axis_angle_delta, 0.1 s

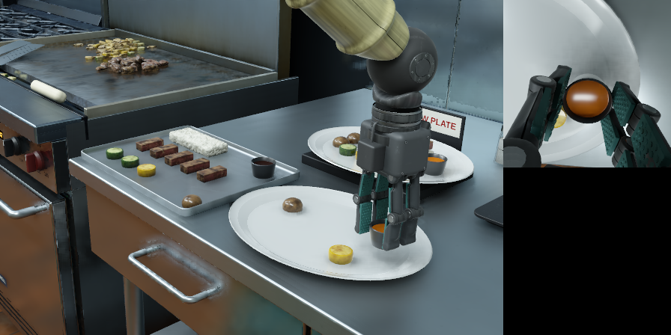R 888 -610 59, 0 0 -100, -13 -99 0, 44. Camera 242 -1113 458, 58 72 -37, 78 -62 2

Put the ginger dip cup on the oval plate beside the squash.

position: 0.0 0.0 -0.3; rotation: -0.79 -0.31 0.53 0.1; gripper: 4.3
